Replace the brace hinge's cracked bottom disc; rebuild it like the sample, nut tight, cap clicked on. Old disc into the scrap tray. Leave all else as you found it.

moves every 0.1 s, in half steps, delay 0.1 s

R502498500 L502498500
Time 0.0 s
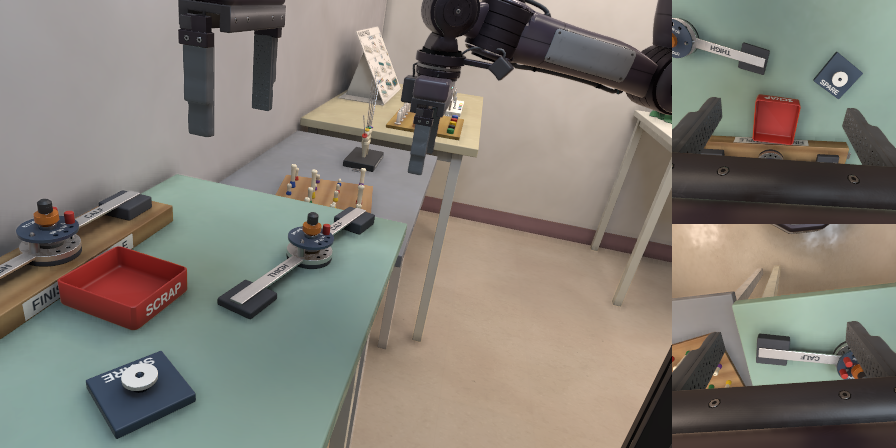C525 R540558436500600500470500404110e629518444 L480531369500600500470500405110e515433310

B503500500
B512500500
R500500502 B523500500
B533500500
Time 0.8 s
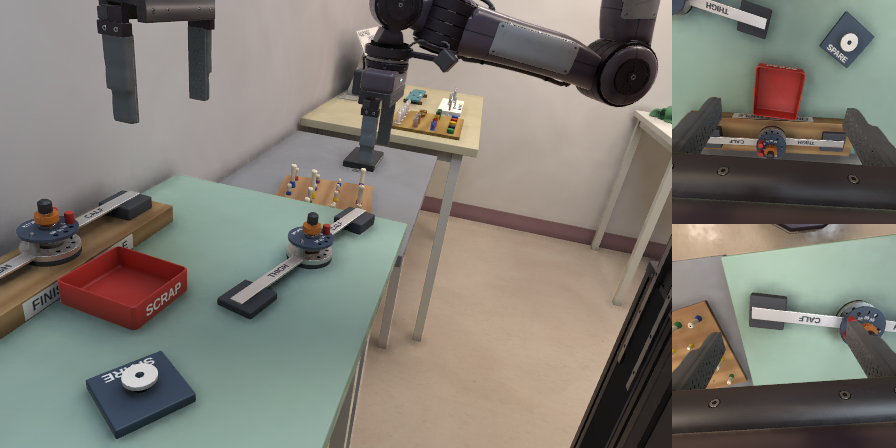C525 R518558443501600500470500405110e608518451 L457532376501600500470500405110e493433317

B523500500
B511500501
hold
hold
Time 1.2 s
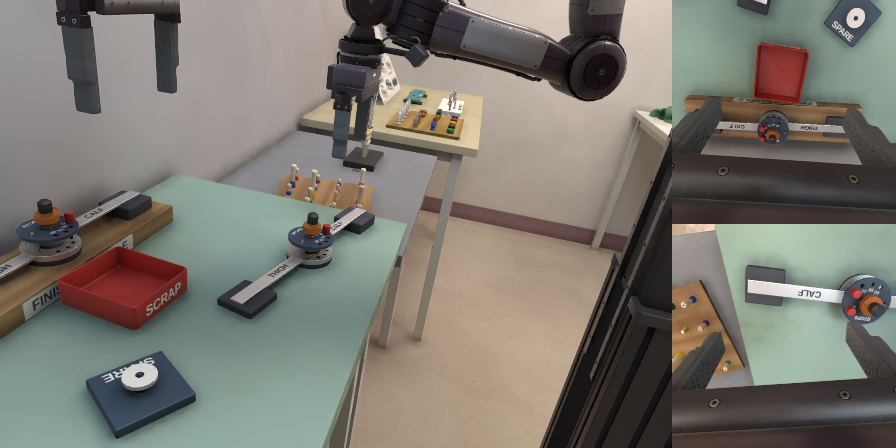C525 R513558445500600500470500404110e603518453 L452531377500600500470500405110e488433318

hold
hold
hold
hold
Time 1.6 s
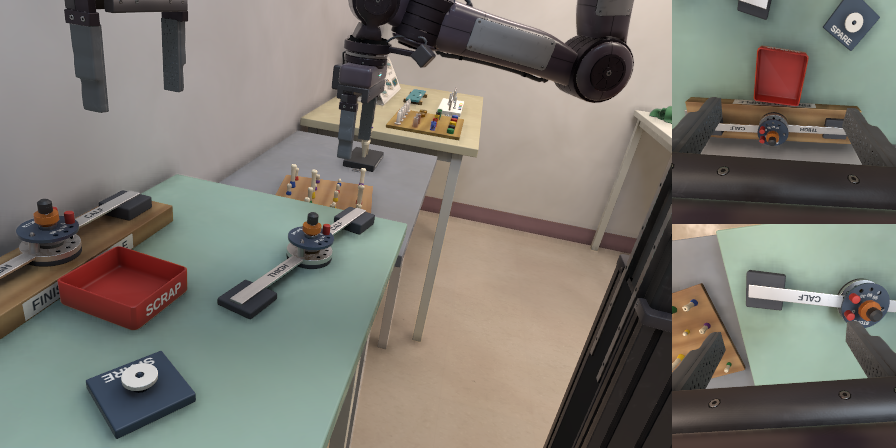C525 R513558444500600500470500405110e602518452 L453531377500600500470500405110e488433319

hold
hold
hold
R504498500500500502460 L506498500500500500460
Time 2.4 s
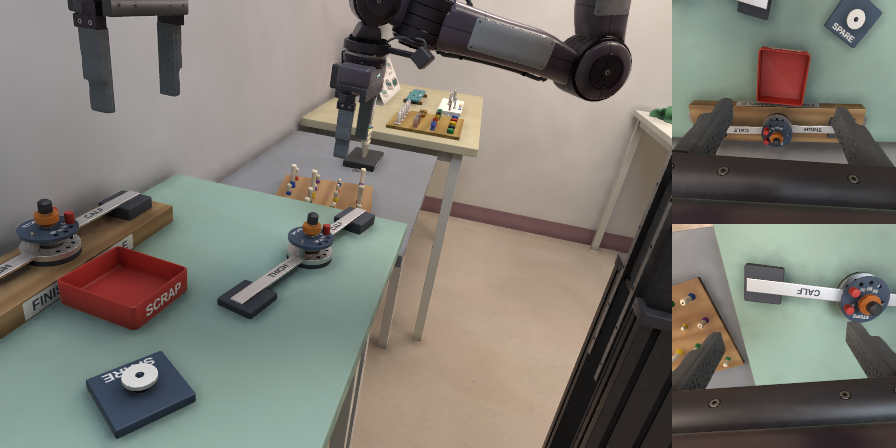C525 R512557444494600502470500404103e605517456 L454532379500600500463500407076e488434319

R498494500510500532460 L532512522500532500462
R494492500510500534460 L536514526500536500500
R492490498510500536472 L534516526500536502500
R492492496510498534500 L532518526500536502500
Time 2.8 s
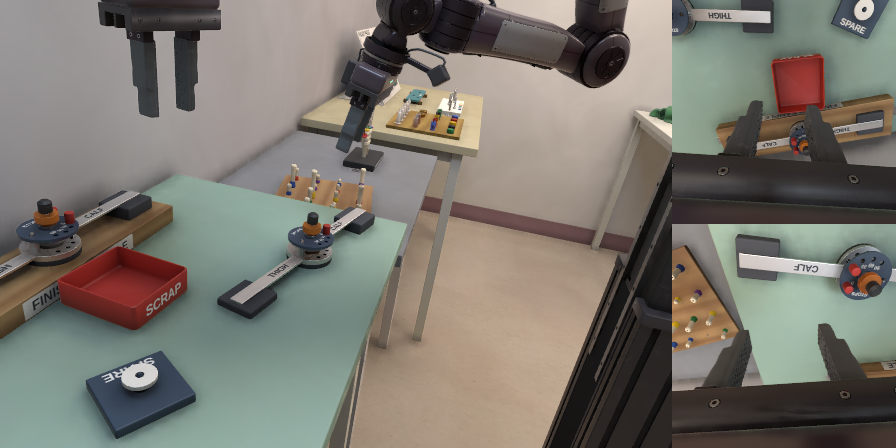C525 R511556444466593511470500404046e609511478 L462536385500600500438500422038e486435322

R496496498508494528500 L530518526500538500500e492498526
R498500498506488520500 L530516526500538500500
R500506492502480508500 L532516524500538500500
R502510488498472498500 L536516522500536500500
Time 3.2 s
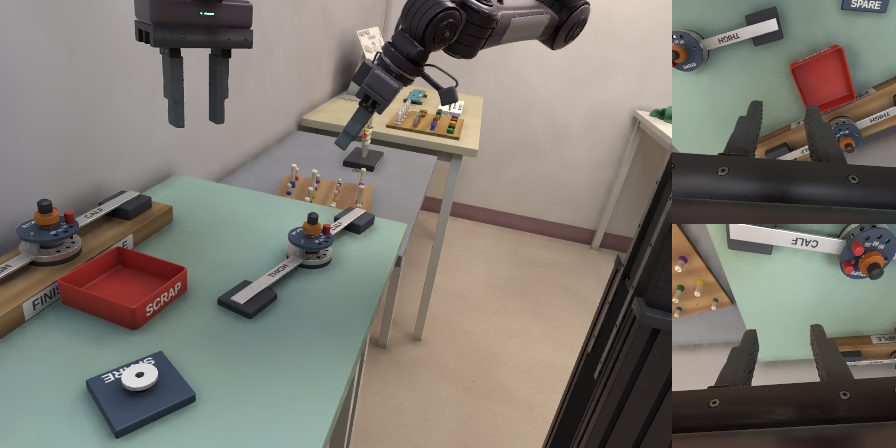C525 R509556444454588510479500402046e604502496 L467540390500600500420500440038e485435327

R506512488498468496500 L536516520500536500500
R508512492498468496500 L534516522500536500500
R504514494496468494500e543536406 L532516524500536500500
R502516496496468494500e527536402 L532516526500538500500e496500532
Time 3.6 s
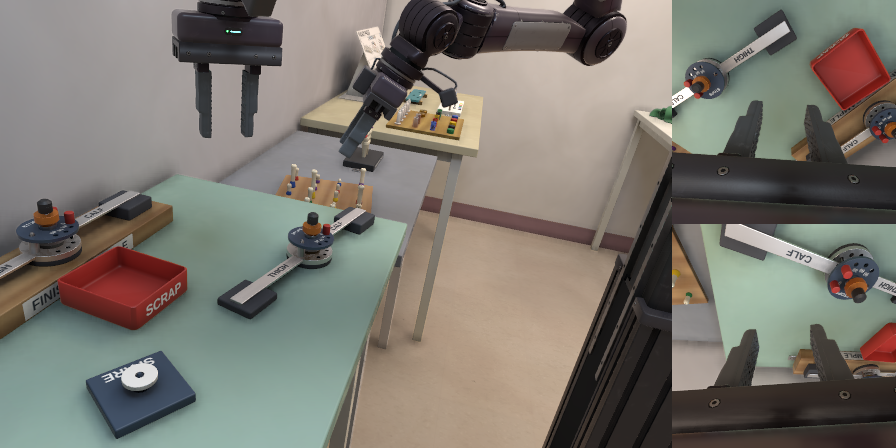C525 R510559442456590497503498400046e616508480 L474543395500600500406500465038e484436333

R502514496496466496500 L532516524500538500500e496498534
R502512494496466498500e495520436 L532516526500536500500
R504514492496466500500e484520452 L532518524500536500500
R504512492496468500500 L532516524500538500500
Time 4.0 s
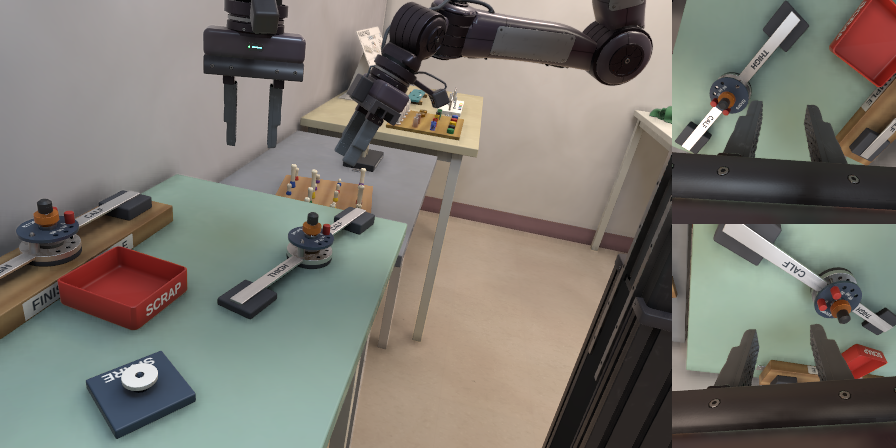C525 R510563440461590482532494405046e617513465 L482548402500600500400500496038e483437340

R504512492496468502500 L534514524502538500500
R504512492494466502500 L534516524500536500500
R504512494494466504500 L534518524500536500500
R504512492494468504500 L532518524500536500500e502504540
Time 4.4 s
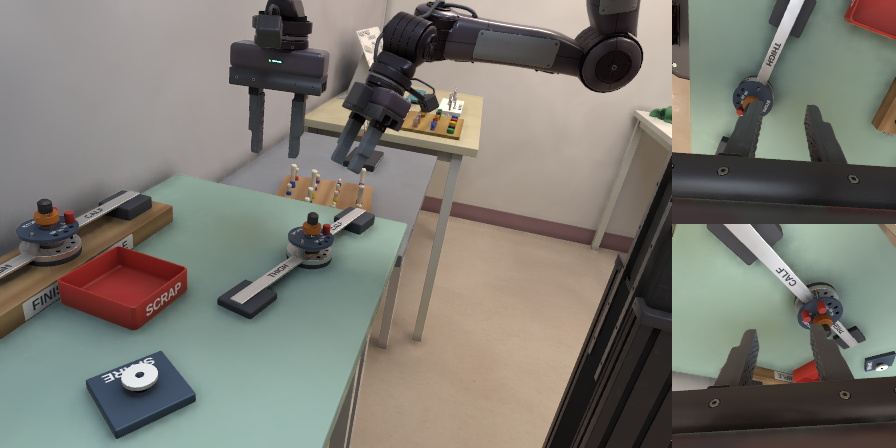C525 R511565439465589470552492415046e612514465 L488551407500600500402500521038e483438347

R504512494494468506500 L532516524500536500500e504502542
R504512494492468508500 L530516524500538500500e504506538
R504512492492468508500 L530522522500538500500e502516532
R502512490494470508500 L528528520502536500500e502532524
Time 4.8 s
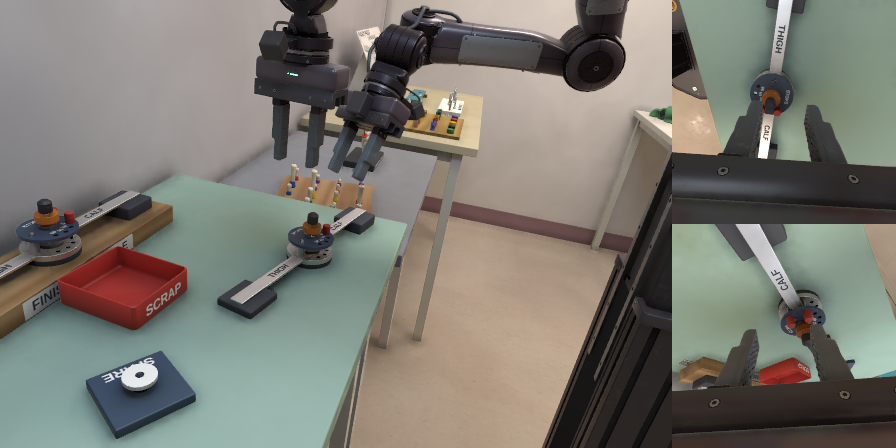C525 R511568438469585457571491431046e608514469 L494556412500600499412500548038e484440355

R498524488496472510500e486502510 L526538518502536500500e504538524
R496536484498474510500e482506508 L522544514500536500500e506544524
R494544482502478510500e484504504 L520544512500534500500e506546520
R494548482504482510500e486504498 L518540510500528500500e506538518
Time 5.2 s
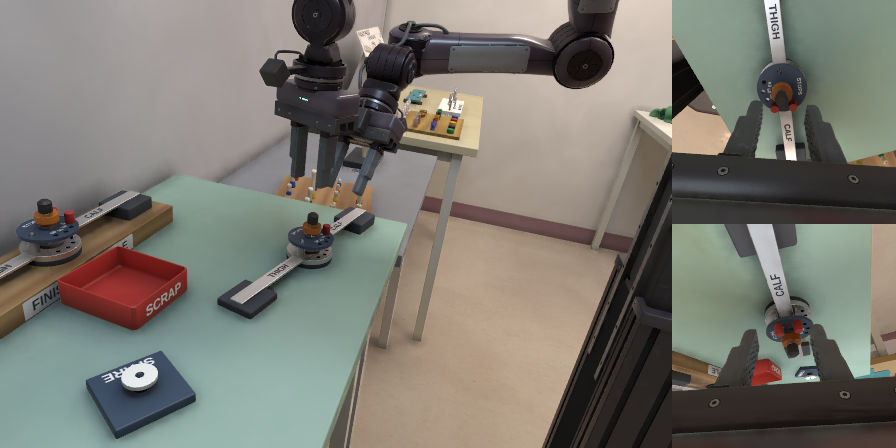C525 R510575435472582450584496446046e605515471 L499565416500600500429501570038e485449360

R494538486504488508500 L512528506500520502500e506528512
R498522490502492506500 L508516502502512502500e504520506
R500508494 Le500506498
hold
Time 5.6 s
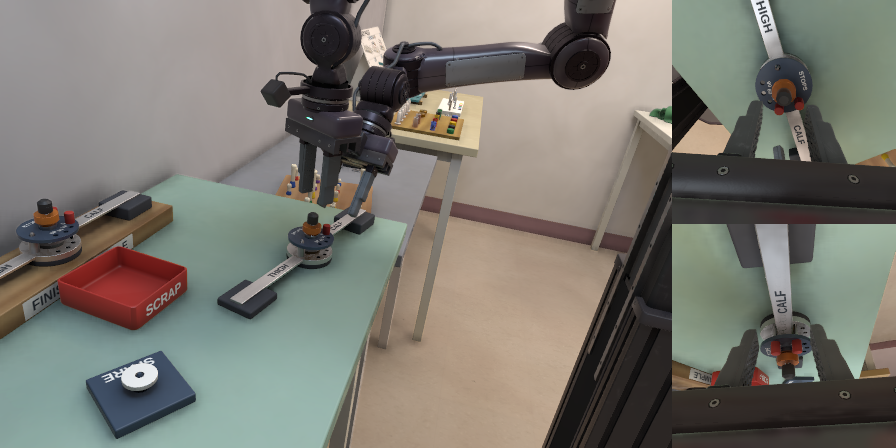C525 R509581433472582449588500452046e604515470 L501570417500600500436500577038e485453362

L502498498500500500500
R502500498
L502500498
R500504496 L502506498
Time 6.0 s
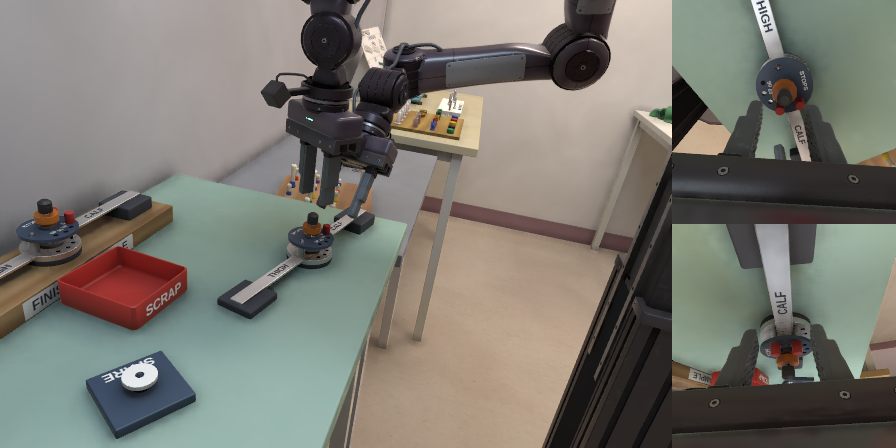C525 R509582433472582449588500452046e604515470 L501570417500600500436500577038e485453362

R498508492 L500514498
R496516488 L500522498
R494524486 L500528498e506530502
R494528486 L502530498e506536494
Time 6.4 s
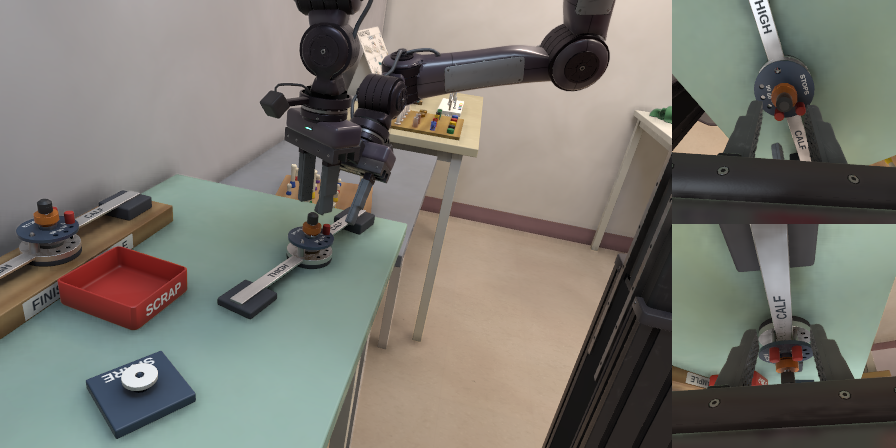C525 R508586431472582449588500452046e602516469 L500575418500600500436500577038e486457362

R494530484 L500526498e506534496
R494524486 L500518498
R496516490 L502510498
R498510492 L502504498
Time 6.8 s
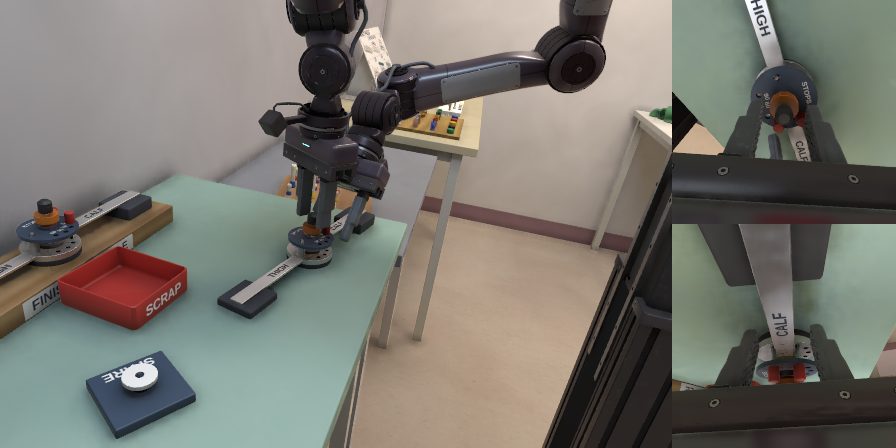C525 R507591428472582449588500452046e600516468 L500579417500600500436500577038e487462362

R500506494
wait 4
L502498498
R502498498
L502498498
hold
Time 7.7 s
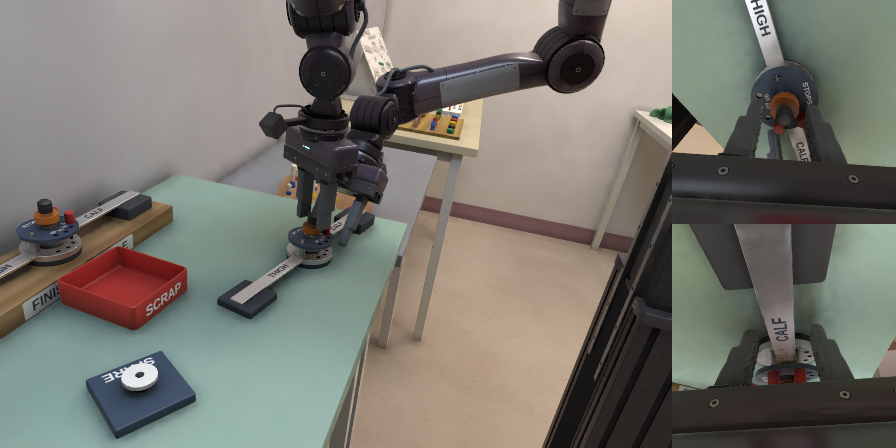C525 R506592428472582449588500452046e600517467 L501579417500600500436500577038e487462362

R502498498 L502498498
hold
R502498498500502500460 L502498498500500500462
R502498500500502500460
R502500500500500500460
R502500498
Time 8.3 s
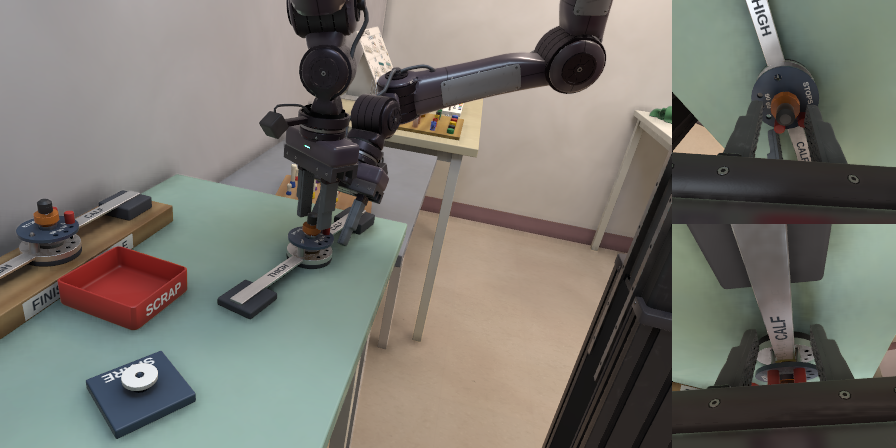C525 R506592428472582449587500451026e600517467 L501579417500600500436500577019e487462362

R502498498502500500466
hold
R500498498500500500500
hold
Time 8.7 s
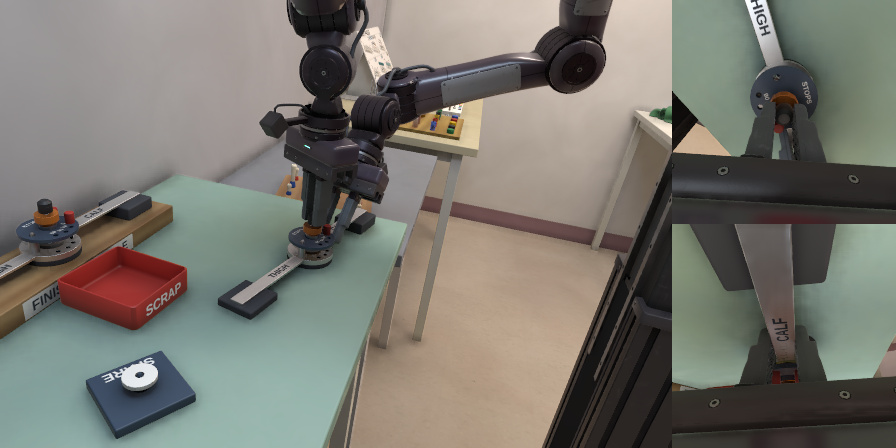C525 R506592428472582450587500451018e600517467 L501579417500600500436500577015e487462362

hold
R502500498
R502502498 L502496498
R502504498 L502490498
R502506498 L502486500
R502510500 L502480500
